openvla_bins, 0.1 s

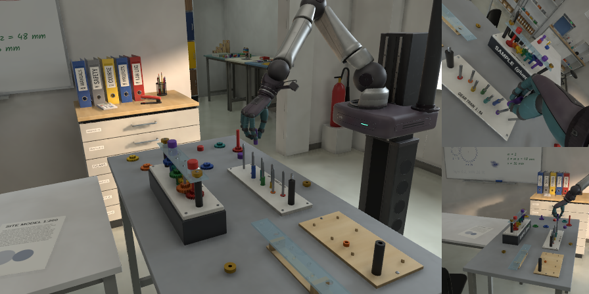R 123 -39 1196, 4 94 33, -81 23 -54, 6, tips 15 37 124, 21 56 125, 4 60 125, -13 54 121, -28 55 110. Base. Camera 532, -4 -94 -34

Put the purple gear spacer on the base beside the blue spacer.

127 134 132 128 128 128 0 128 128 128 128 128 128 128 128 128 128 128 128 128 128 128 128 128 128
